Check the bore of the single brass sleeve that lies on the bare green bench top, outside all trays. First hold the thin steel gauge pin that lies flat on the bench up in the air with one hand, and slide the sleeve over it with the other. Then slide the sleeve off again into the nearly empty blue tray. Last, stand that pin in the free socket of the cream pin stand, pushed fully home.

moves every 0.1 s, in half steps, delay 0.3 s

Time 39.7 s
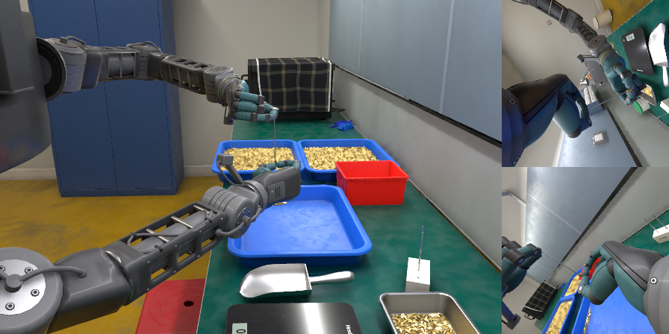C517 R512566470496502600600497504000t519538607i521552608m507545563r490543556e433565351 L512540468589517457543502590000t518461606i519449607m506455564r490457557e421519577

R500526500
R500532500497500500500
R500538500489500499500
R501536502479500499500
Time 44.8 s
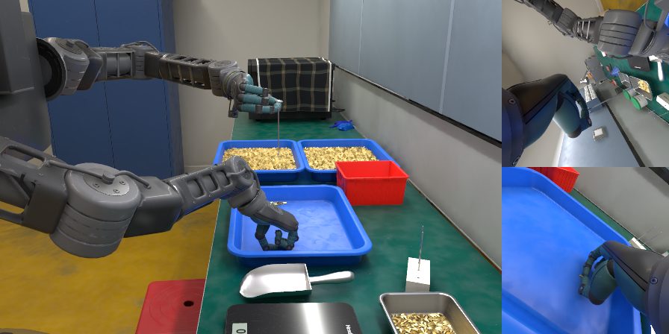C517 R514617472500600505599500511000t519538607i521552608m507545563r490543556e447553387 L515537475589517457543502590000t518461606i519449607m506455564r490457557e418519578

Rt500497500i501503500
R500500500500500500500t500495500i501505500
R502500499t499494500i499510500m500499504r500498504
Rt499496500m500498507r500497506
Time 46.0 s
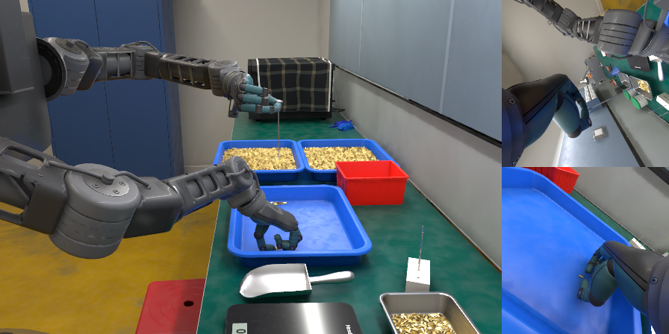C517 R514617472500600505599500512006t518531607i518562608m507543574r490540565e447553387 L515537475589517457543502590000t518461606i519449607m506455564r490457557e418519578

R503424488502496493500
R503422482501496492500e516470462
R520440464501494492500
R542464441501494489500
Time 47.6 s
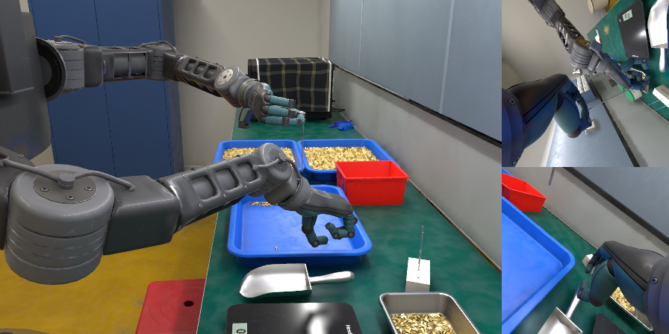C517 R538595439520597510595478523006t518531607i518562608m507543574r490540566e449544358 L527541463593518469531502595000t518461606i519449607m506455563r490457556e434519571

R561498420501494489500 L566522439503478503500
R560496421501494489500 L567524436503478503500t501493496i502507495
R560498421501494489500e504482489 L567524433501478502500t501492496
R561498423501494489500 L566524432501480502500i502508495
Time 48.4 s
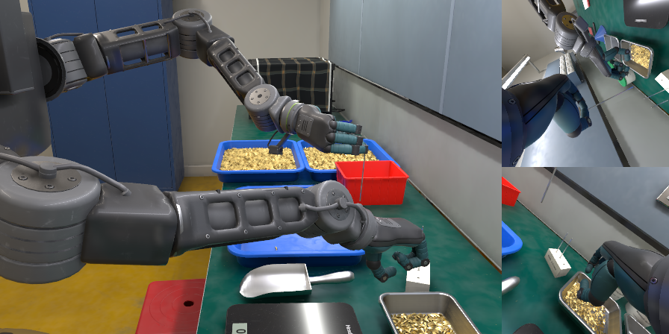C517 R563593409533593513588464530006t518531607i518562608m507543574r490540566e448539351 L554550440598520496504501600000t518461606i519449608m506455563r490457556e463499539

R528498467501498494500e502512519 L526518469501492504500e507430387
R523500471501498494500e499518518 L524510473501492502500e494416369
R512502480e500510510 L516500487500494500500e491444412
Le494478467
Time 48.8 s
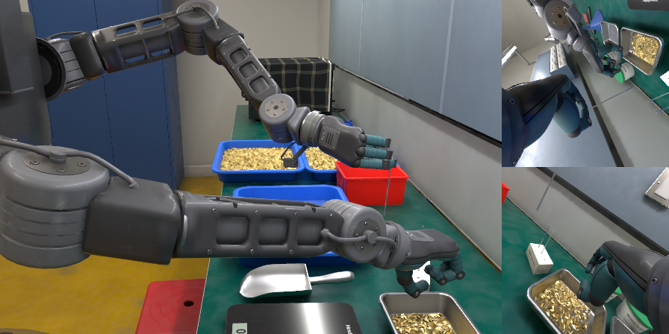C517 R571592399538591515586459532006t518531607i518562608m507543574r490540566e450537353 L562553432598521505495500600000t518461606i519449608m506455563r490457556e470496521

R500502503 Lt501493497i502507496
Lt500496498i501504497
hold
Lm500500501r500500501
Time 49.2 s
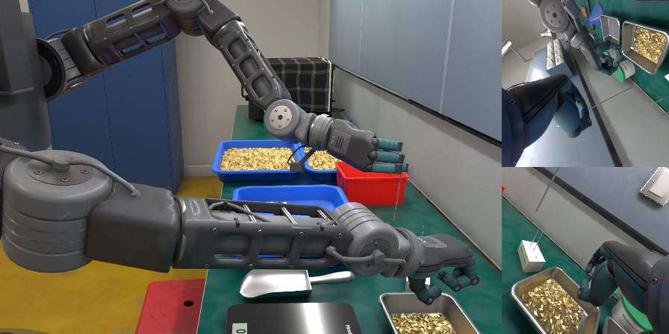C517 R573592396539591516585458532006t518531607i518562608m507543574r490540566e450539355 L565553430597521508492500600000t518461606i519449608m506455563r490457556e469485504

L500502497
L500502497
hold
hold
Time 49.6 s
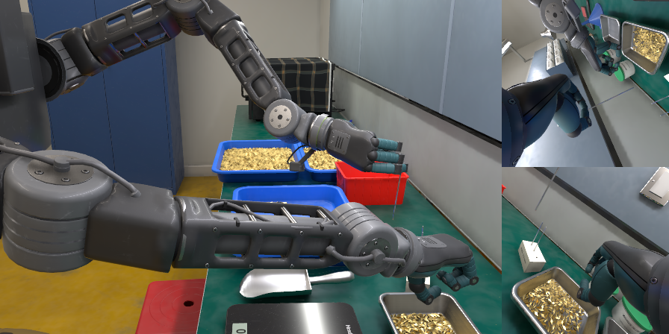C517 R573593396539591515585458532006t518531607i518562608m507543574r490540566e450539355 L565553430597521508492500600000t518461606i519449608m506455563r490457556e469484504

hold
L516502497500514500500e511532532
L532502498499528498500e517566563
L538504506499530498500e516584571
L531504503500526500500t501495498i501505497e512586560
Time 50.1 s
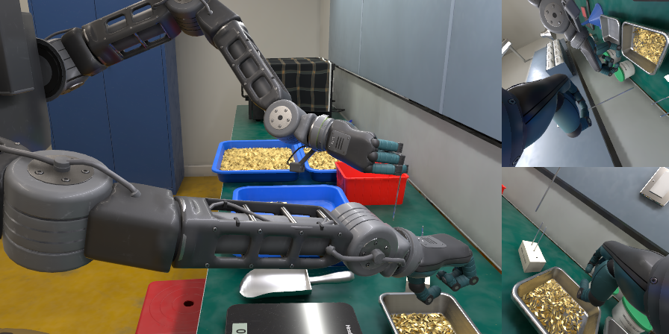C517 R573593396539591515585458532006t518531607i518562608m507543574r490540566e450539355 L565554430597521508492500600000t518461606i519449608m506455564r490457557e469485503

L529504505500522500500t501494497i501507496m500500499e508588548
L524506504500518497500t501493496i501507495r500500499e505584535
L519510505500514497500i502508495e502572522
L516514507t501492495i501508494e502552509
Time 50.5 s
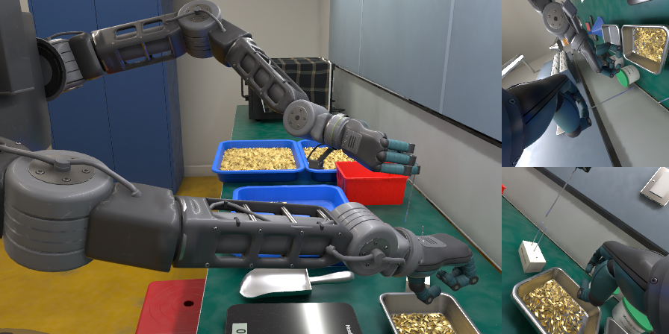C517 R573592396539591515585458532006t518531607i518562608m507543574r490540566e450539356 L571554428597521490511500599000t518460606i519449608m506455564r490457557e472499515

L518518509500506500500t500492496e504520492
L514516502500510500500t501496498i501504497e506490475
L509520498502510499500m500500501r500500501e506486472
L504534499
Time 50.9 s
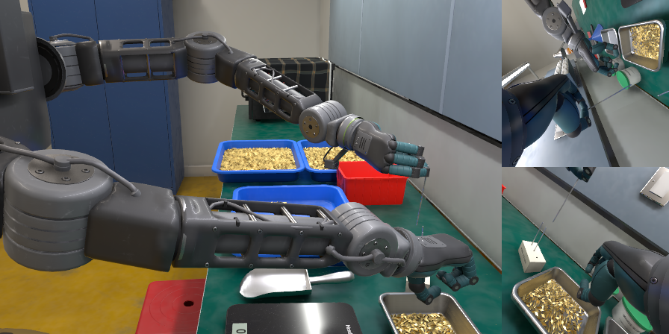C517 R573593396539591515585458532006t518531607i518562608m507543574r490540566e450539356 L575556429596521480520500598000t517460606i519450608m506455563r490457556e473514520

L501546502500502500500
L501552502
L502550499
L502548499m500500501
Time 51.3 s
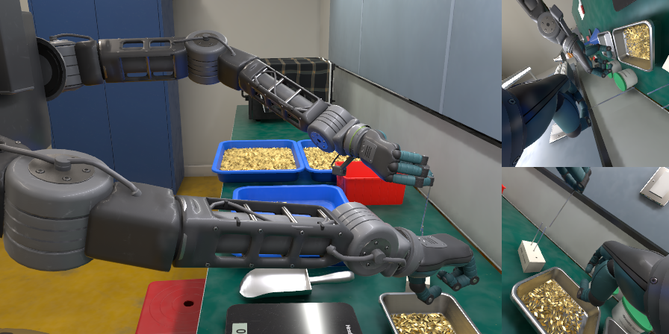C517 R573592396539591515585458532006t518531607i518562608m507543574r490540566e450539356 L577561429595521475526499597000t517460606i519450608m506455563r490457556e473513515

L500536500
hold
hold
hold
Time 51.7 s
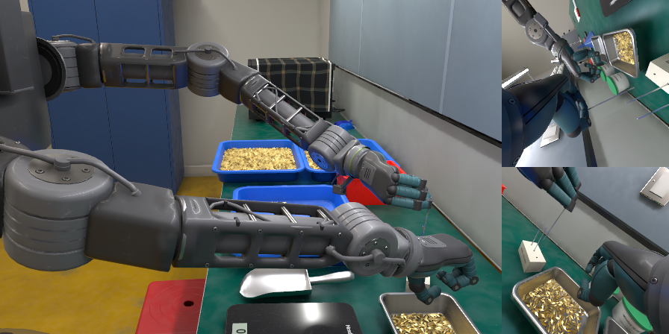C517 R573593396539591515585458532006t518531607i518562608m507543574r490540566e450539356 L578572429594521475526499597000t517460606i519450608m506455564r490457557e474520513

L500500500
hold
hold
L500500503
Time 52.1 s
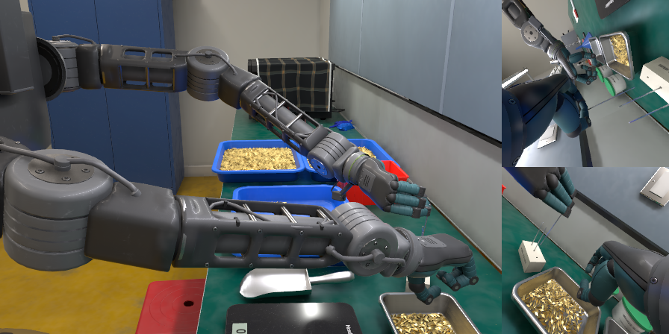C517 R573593396539591515585458532006t518531607i518562608m507543574r490540566e450539356 L577574429594521475526499597000t517460606i519450608m507456564r490457557e474522512

L501500504
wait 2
L500502497
L499510496496500498500
L496522495492500493500
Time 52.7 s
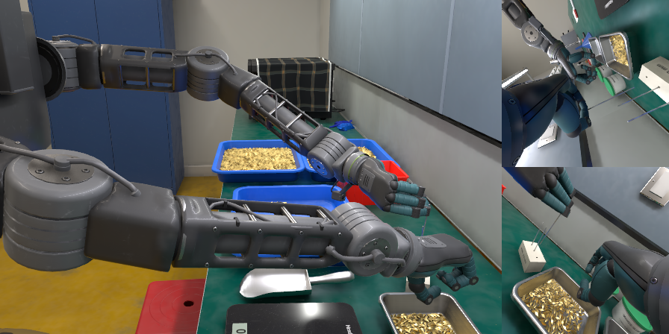C517 R573593396539591515585458532006t518531607i518562608m507543574r490540566e450539356 L577574429594521475526499597000t517460606i519450608m507456564r490457557e474522512

L493528495491500492500
L493528495491498492500
L497516497
L500506500497500497500
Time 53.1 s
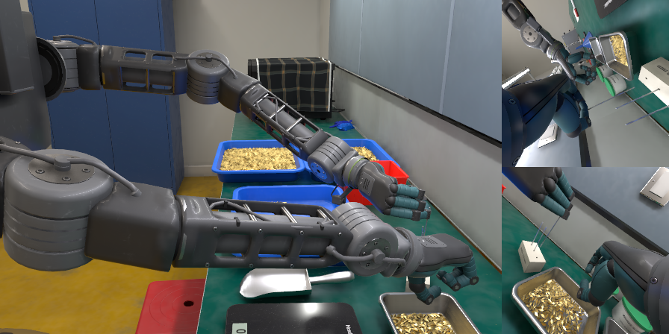C517 R573592396539591515585458532006t518531607i518562608m507543574r490540566e450539356 L577576429595518474526502596000t517460606i519450608m507456564r490457557e473525512

L501498502
hold
hold
L496500501
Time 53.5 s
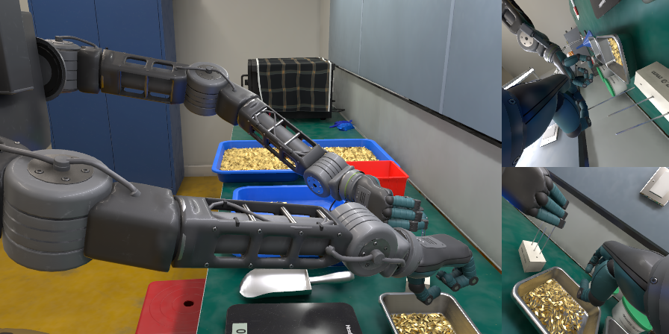C517 R573593396539591515585458532006t518531607i518562608m507543574r490540566e450539356 L576579428596513474526505597000t517460606i519450608m507456564r490457557e473530511

L496502501
L497502503
hold
hold
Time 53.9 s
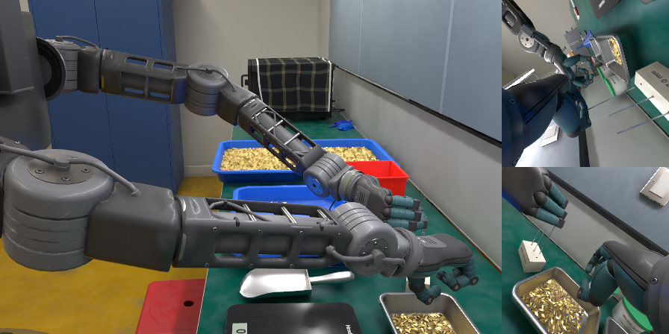C517 R573593396539591515585458532006t518531607i518562608m507543574r490540566e450539356 L576580428596513474526505596000t517460606i519450608m507456564r490457557e473530512

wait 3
L500504500
L499508498
L499510498e502496490
L500510500e502496490
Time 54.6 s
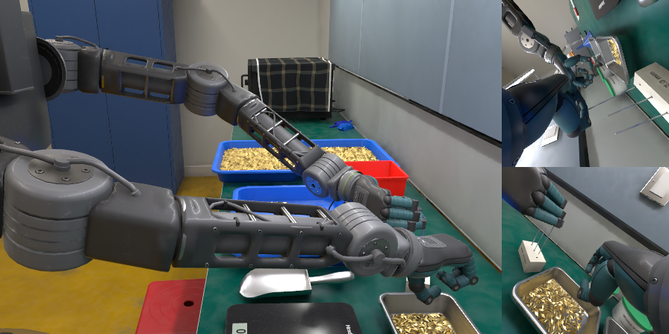C517 R573593396539591515585458532006t518531607i518562608m507543574r490540566e450539356 L576580428596513474526505596000t517460606i519450608m507456564r490457557e472531512

L503510500e501504492
L501514502
L500512500
L499512498
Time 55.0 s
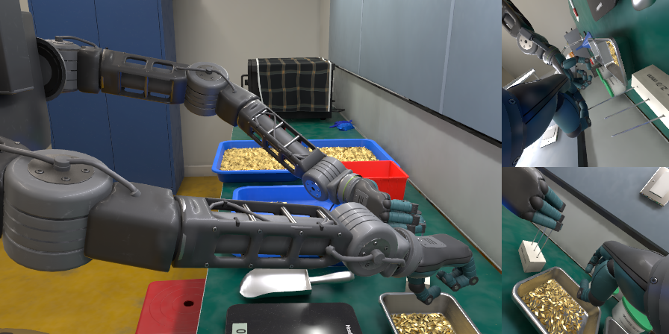C517 R573593396539591515585458532006t518531607i518562608m507543574r490540566e450539356 L576582428596513474526505596000t517460606i519450608m507456564r490457557e473530511

L500512500
L500512500
L500512500
L500512500
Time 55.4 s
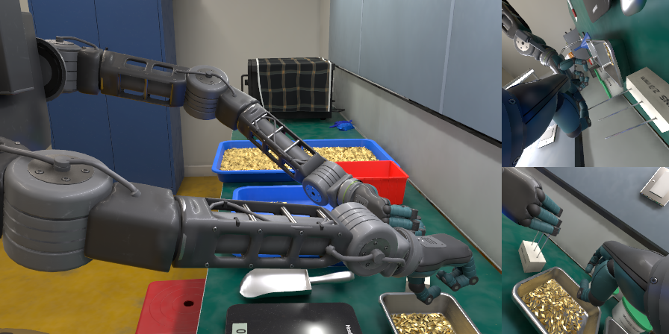C517 R573593396539591515585458532006t518531607i518562608m507543574r490540566e450539356 L576584428596513474526505596000t517460606i519450608m507456564r490457557e472532510

L500512500
L500512500
L500512500
L500512500
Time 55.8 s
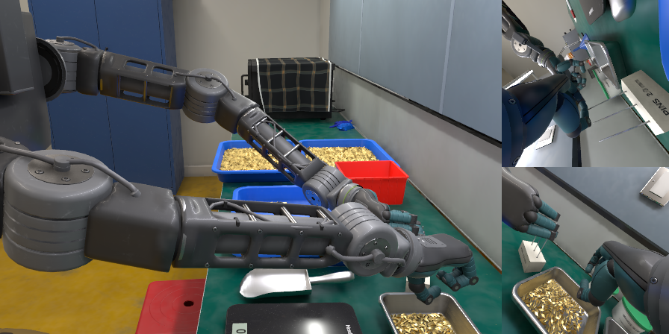C517 R573593396539591515585458532006t518531607i518562608m507543574r490540566e450539356 L576587428596513474526505596000t517460606i519450608m507456564r490457557e472534509

L500512500
L500512500
hold
hold
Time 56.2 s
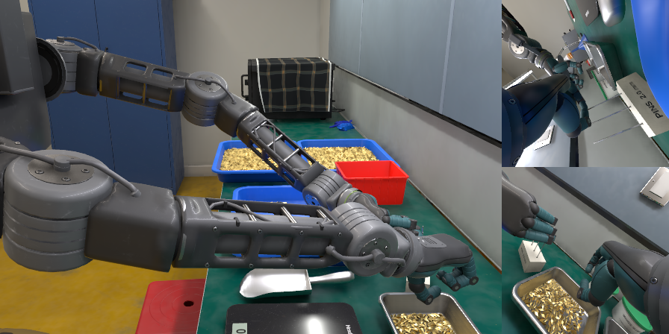C517 R573593396539591515585458532006t518531607i518562608m507543574r490540566e450539356 L576589428596513474526505596000t517460606i519450608m507456564r490457557e472535507

L500500500r500500501
L498500501m500500501r500501501
Lr500501501
hold
Lm500500501r500500501
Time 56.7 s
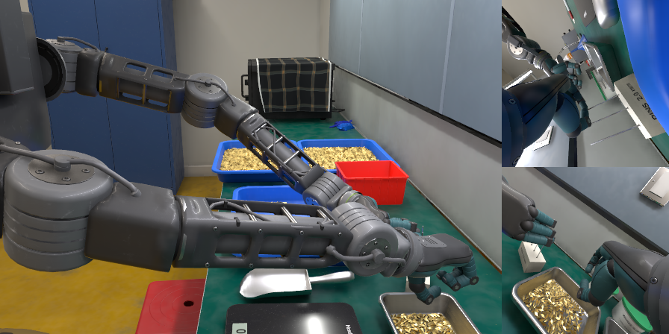C517 R573593396539591515585458532006t518531607i518562608m507543574r490540566e450539356 L576590428596513474526505596000t517460606i519450608m507456564r490457557e472536506

hold
hold
Lm500500499r500500499
R499498498 Lt501497499i501503498
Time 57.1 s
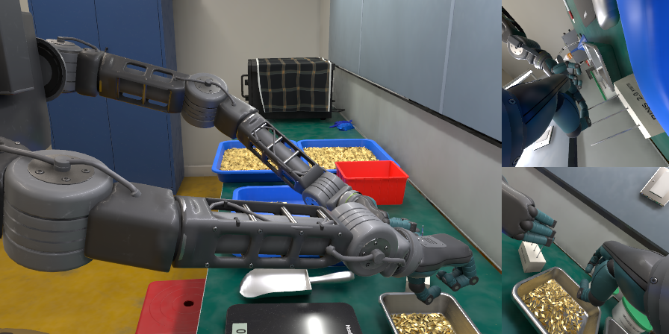C517 R573593396539591515585458532006t518531607i518562608m507543574r490540566e450539356 L575590428596513474526505596000t517460606i519450608m507456566r490458558e472536507

R493492495 Lt500499499i500501499m500500499r500499500
R487486493 Lt500501500i500499500m500500501r500500501
R482482491 Lt500504500i499497500
R480482491 L500498500t500506500i499495500
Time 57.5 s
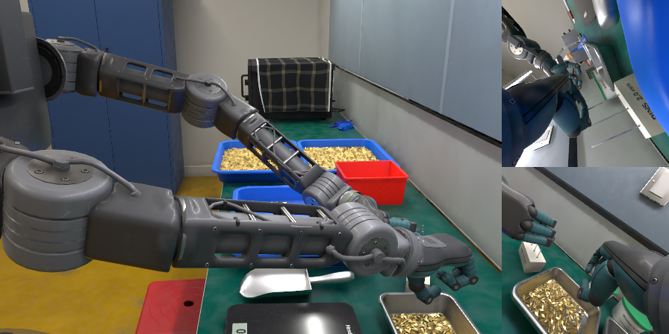C517 R573592396539591516585458532006t518531607i518562608m507543574r490540566e450539355 L575590428596513474526505596000t517460606i520450608m507456565r490458558e472536507

R481482492 L501490502t500506501i499490500m500501503r500501503
R481484492 L500482500t500503500i499492500m500502504r500501505
R482482491 L500476500m500501504r500501505
R481482489 L498470501m500500505r500501504
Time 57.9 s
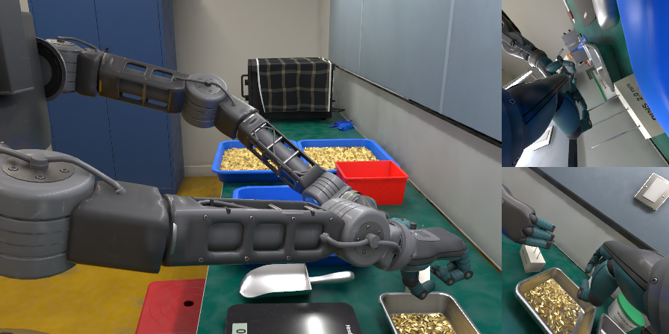C517 R569589394539591515585458532006t518531607i518562608m507543574r490540566e448536348 L575590428596513474526505596000t517465606i519446608m507456566r490458559e472536507

R482482491e487488472 L496460501
R481482492e487488472 L491450502
R482480491 L483442504m500499502r500500501
R482482491 L472438507
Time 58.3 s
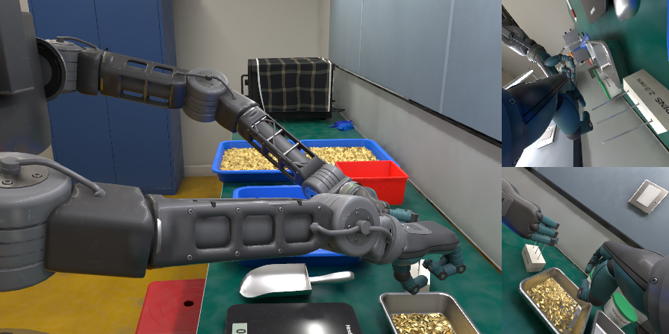C517 R565585392539591515585458532006t518531607i518562608m507543574r490540566e445535341 L575585428596513474526505596004t517467606i518439608m507457572r490460565e472534510

R481482492 L461440509e489474563
R481484492 L455440511e484482564
R482482491 L451440509
R485484491 L452446510500502500500
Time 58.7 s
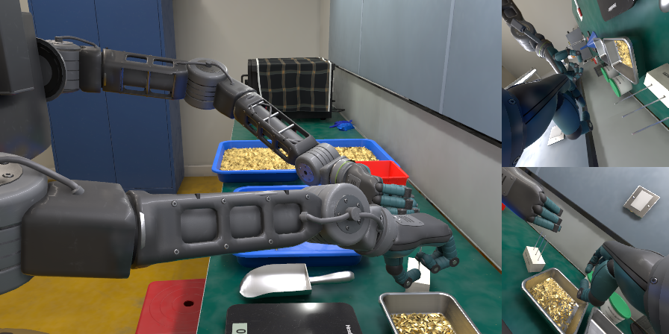C517 R562581390539591515585458532006t518531607i518562608m507543574r490540566e443533336 L571572429596513474525505597005t517467606i518439608m507456574r490460566e472528519

R489490496 L468464505
hold
hold
hold
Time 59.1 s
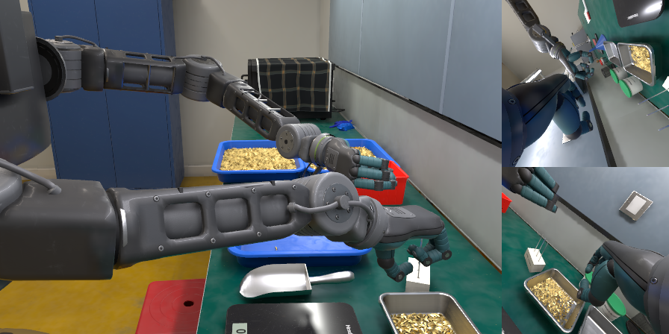C517 R558578389539591516585458532006t518531607i518562608m507543574r490540566e440532331 L561561431596513474526505597005t517467606i518439608m507456574r490460566e467526533

hold
hold
hold
hold
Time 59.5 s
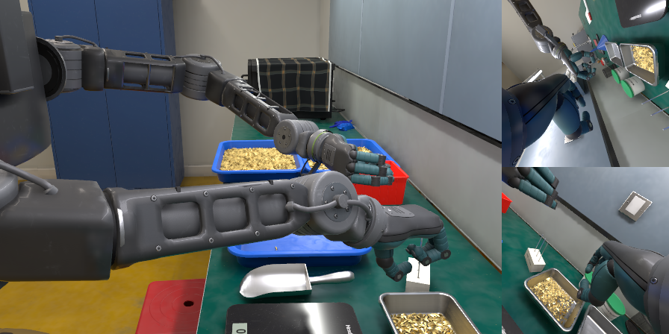C517 R558578388539591516585458532006t518531607i518562608m507543574r490540566e440532331 L561560431596513474526505596005t517467606i518439608m507456574r490460566e467526534

hold
hold
hold
hold
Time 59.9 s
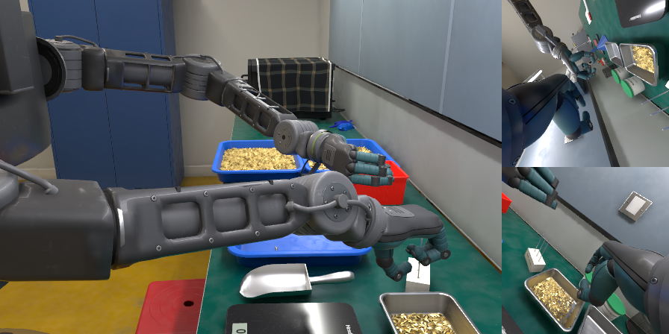C517 R558578388539591516585458532006t518531607i518562608m507543574r490540566e440532331 L561560431596513474526505596005t517467606i518439608m507456574r490460566e467526534

hold
hold
hold
hold
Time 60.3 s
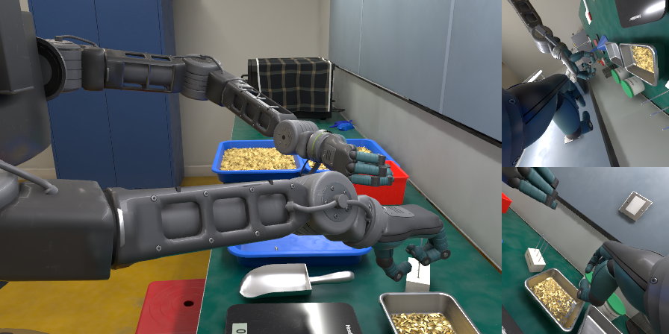C517 R558578388539591516585458532006t518531607i518562608m507543574r490540566e440532331 L561560431596513474526505596005t517467606i518439608m507456574r490460566e467526534

done
